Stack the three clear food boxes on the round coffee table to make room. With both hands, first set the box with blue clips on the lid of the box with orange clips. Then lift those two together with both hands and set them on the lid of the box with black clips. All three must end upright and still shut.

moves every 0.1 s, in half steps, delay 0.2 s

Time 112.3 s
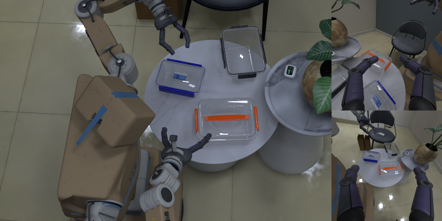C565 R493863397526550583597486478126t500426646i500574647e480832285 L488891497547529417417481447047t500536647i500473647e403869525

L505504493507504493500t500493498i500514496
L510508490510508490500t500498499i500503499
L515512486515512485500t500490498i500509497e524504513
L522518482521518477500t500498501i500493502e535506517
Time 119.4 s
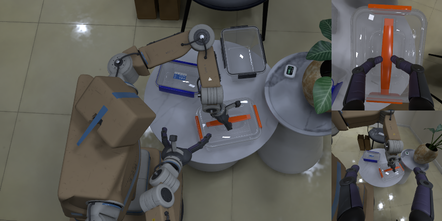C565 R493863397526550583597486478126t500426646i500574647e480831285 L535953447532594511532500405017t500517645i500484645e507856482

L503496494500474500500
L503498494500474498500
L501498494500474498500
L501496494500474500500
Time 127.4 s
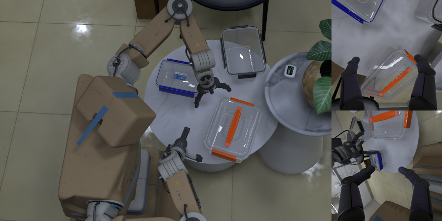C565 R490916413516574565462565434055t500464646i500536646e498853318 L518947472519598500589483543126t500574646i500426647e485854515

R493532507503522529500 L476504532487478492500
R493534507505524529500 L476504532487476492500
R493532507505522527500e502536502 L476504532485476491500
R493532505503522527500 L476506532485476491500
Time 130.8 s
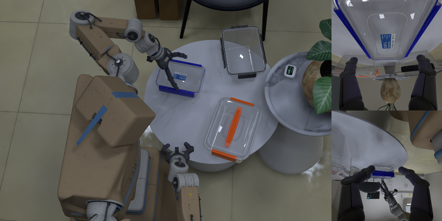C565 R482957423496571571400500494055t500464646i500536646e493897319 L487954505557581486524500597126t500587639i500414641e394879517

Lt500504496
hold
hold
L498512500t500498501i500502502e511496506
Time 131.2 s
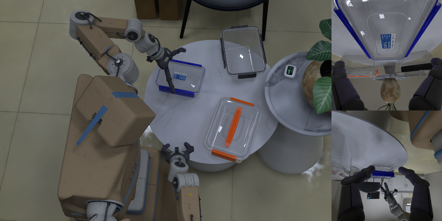C565 R482957423496571571400500494055t500464646i500536646e493897319 L487954505557581486524500597126t500601626i500398629e394879517

L500530502t500493505i500512508e514494513
L500540502t500498502i500504503e513510508
L498540500t500491506i500514509e510522502
L498532500500500500500t500499502i500499499e508524500
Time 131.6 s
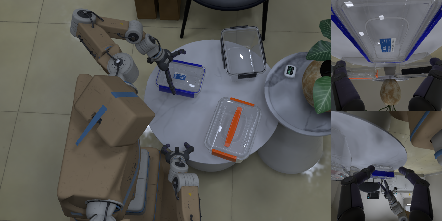C565 R482957423496571571400500494055t500464646i500536646e493897319 L487959506557581486524500597126t500597629i500405634e396880519

L498524498t500493505i500508505
L498514498t500504498i500494495
hold
hold
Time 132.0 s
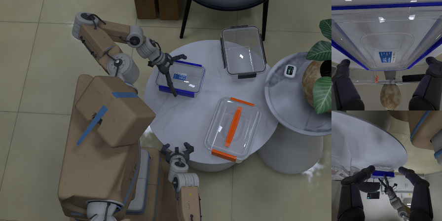C565 R482957423496571571400500494055t500464646i500536646e493897319 L487966505557581486524500597126t500593633i500409637e397884519

Lt500493505i500504501
L498496500t500486510i500512508
Lt500487510i500512508
Lt500489508i500512509
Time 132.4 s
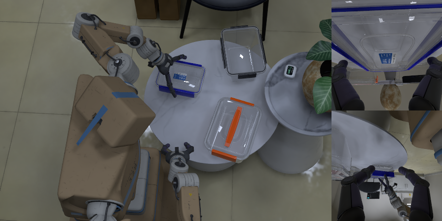C565 R482957423496571571400500494055t500464646i500536646e493897319 L487966505557581486524500597126t500591635i500408635e397884519

Lt500497503i500512508
Lt500497501i500507503
Lt500489504i500520506
Lt500478507i500534508
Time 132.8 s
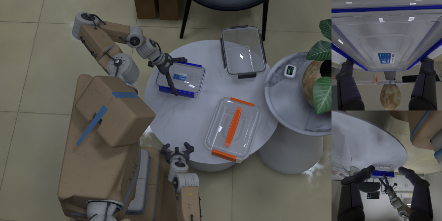C565 R482957423496571571400500494055t500464646i500536646e493897319 L487965506557581486524500597126t500585641i500416642e397883519

L498498498t500477508i500535509
L498498487500502500500t500475508i500537509
L497496475500504500500
L495498460500510500500
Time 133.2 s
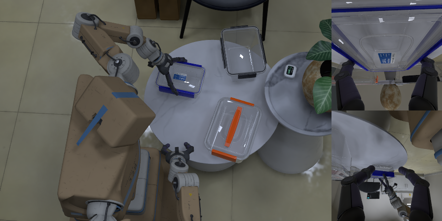C565 R482957423496571571400500494055t500464646i500536646e493897319 L487965505557581485525500597126t500582641i500420642e397884519

L495498450500518500500
L495498452500524500500
L494498456500526500500e513502508
L495498462500526500500
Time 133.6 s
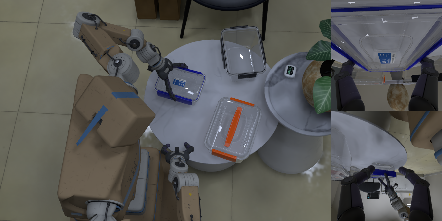C565 R482957423496571571400500494055t500464646i500536646e493897319 L486965496555581479536500593126t500582641i500419642e398883520

L496498465500528500500
L496498469498528500500
L495498471498526500500
L495498471500526500500
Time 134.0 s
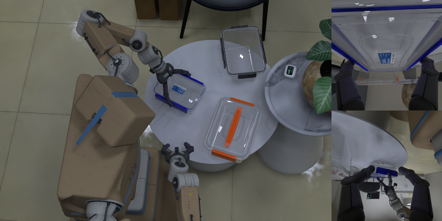C565 R482957423496571571400500494055t500464646i500536646e493897319 L485965488550581469553500585126t500582641i500420642e402883522

L495498471500526500500
L497498473500526500500
L497498475500526500500e530502514
L497498473500526500500
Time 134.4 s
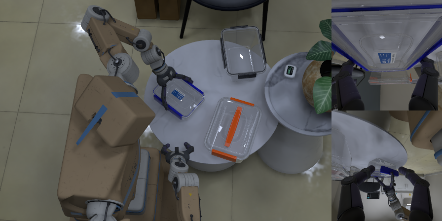C565 R482957423496571571400500494055t500464646i500536646e493897319 L484965482543581460568500573126t500582641i500420642e408882525

L497498473500528500500
L497498473500528500500
L497498473500526500500i500535509
L497498473500526500500
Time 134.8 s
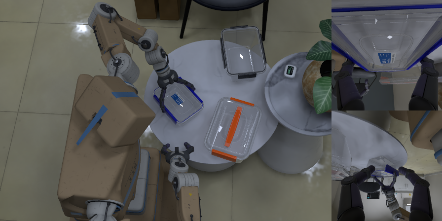C565 R482957423496571571400500494055t500464646i500536646e493897319 L483965477534581452582500558126t500582641i500420642e415881528

L497498473500526500500
L497498473500526500500e558480517
L497498471500528500500e570472517
L496498467498528500500e571474513
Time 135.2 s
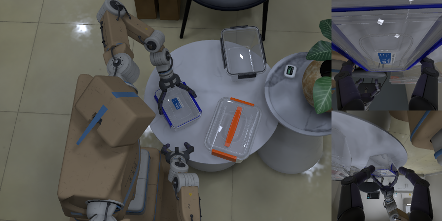C565 R482957423496571571400500494055t500464646i500536646e493897319 L483965471524581447591500541126t500582641i500419642e425879532

L496498467498526500500e574476508
L496498465500526500500
L495498460500526500500
L495498452500524500500
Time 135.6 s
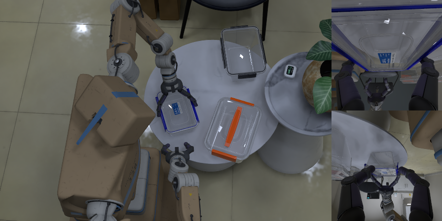C565 R482957423496571571400500494055t500464646i500536646e493897319 L482965464513581443597500522126t500582641i500419642e440874533

L494498448500522500500e578492488
L494498454500514500500e559502489
L496498467500506500500
L498498479
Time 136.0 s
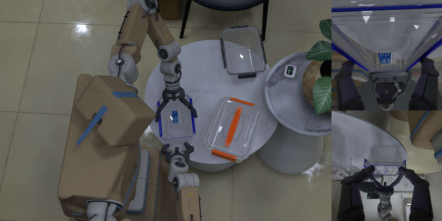C565 R482957423496571571400500494055t500464646i500536646e493897319 L480965455504581442600500508126t500582641i500419642e454872532

Lt500475508
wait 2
Lt500488505i500517506
Lt500501500i500500501
Lt500502499i500498499
Lt500504497i500497497
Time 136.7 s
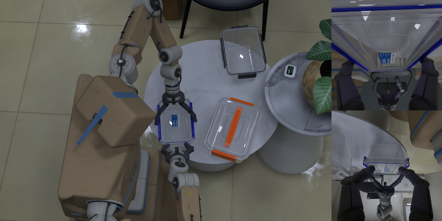C565 R482957423496571571400500494055t500464646i500536646e493897319 L480965452504581442600500507126t500583640i500417641e457872531

Lt500510492i500491494
Lt500512491i500488492
Lt500507495i500490494
Li500497498
L498488500t500499501
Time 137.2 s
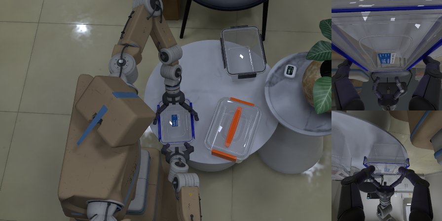C565 R482957423496571571400500494055t500464646i500536646e493897319 L480966452504581442600500507126t500594633i500408635e457872531

R498498498 L498472500
L497462507t500489508i500512508
R498498498 L496464522t500488509i500512509
L495470536t500489509i500511508e443498510
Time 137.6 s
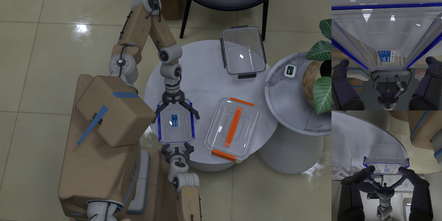C565 R482957423496571571400500494055t500464646i500536646e493897319 L480962453504581442600500507126t500594633i500407634e452872532

R498498498 L493478546t500489507i500512508e446492506
Re498496500 L493482550502500498500t500489505i500514505e451488503
L495484550505500497500t500488503i500514504
R501498496 L494486552507500495500i500513501
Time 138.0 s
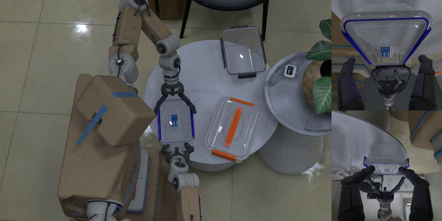C565 R482957423496571571400500494055t500464646i500536646e493897319 L480957460504581442600500507126t500581643i500419643e442871533

L495488550509500496500i500513500
R498498498 L495496550509500496500t500498500i500512500
R498498498 L496502552509500494500t500496500i500512500
L497506550507498495500t500490500i500512500
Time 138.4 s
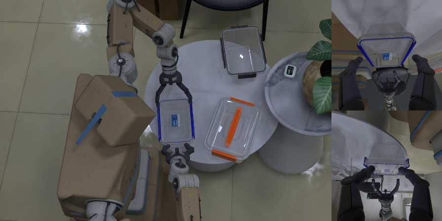C565 R482958422496571571400500494055t500464646i500536646e493897318 L479954471507583445600496507116t500569646i500436647e431870533

R498498498 L497508540505498497500t500489500i500512500
L499508528504500499500t500490500i500512500
Lt500492500i500512500
Lt500492500i500510500
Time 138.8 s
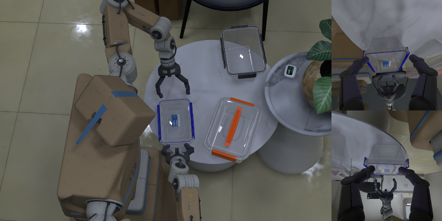C565 R482958422496571571400500494055t500464646i500536646e493897318 L478957483510586449599492508090t500558646i500452647e426868533

Lt500492500i500505500
Lt500491500i500504500
Lt500491500
Lt500491500
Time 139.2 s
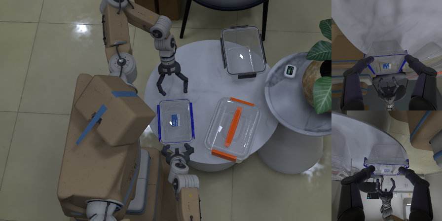C565 R482958422496571571400500494055t500464646i500536646e493897318 L478957484510586450599493507070t500549646i500462647e426868533

Lt500501500
Lt500496499i500511498
Lt500497500i500501500
Lt500493499i500507499
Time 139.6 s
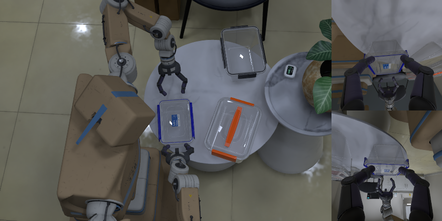C565 R482958422496571571400500494055t500464646i500536646e493897318 L478957484510586450599493507061t500542646i500464647e426868533

Lt500497500i500495501
hold
hold
R498508498 L498510500
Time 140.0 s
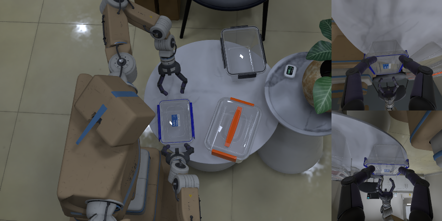C565 R482958422496571571400500494055t500464646i500536646e493897318 L478957484510586450599493507052t500537646i500468646e426868533

R498520500 L498526500500500498500
R498534500 L500544500
R498542500 L500554500
R498544502 L499554496
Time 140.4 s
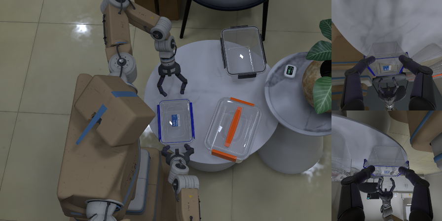C565 R482961422496571571400500494055t500464646i500536646e491900318 L478961484511586450599492507055t500537646i500465647e429869533

R499534506 L498544491502500498500
R499522514 L499526484
R498508522 L499510475
R496500522 L499500473
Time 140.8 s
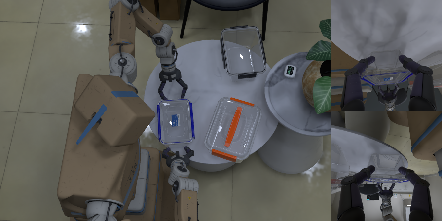C565 R482970423496571571400500494055t500464646i500536646e489904321 L478972483510586450599492507055t500537646i500465647e438870534

R497498518 L500498478
R498498510
Ri500500501 L500496490
Li500499500
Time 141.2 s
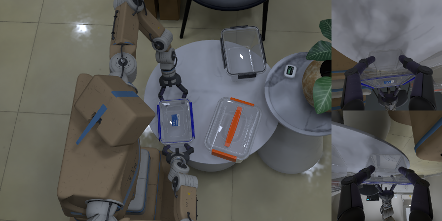C565 R482971427496571570400500494055t500464646i500536646e488905324 L479974479511587451599492507055t500537646i500465646e440870533

Rt500499501
L498494491
R497484507 L498484489t500500501
R497470507i500501501 L498470489
R499452508 L500454490
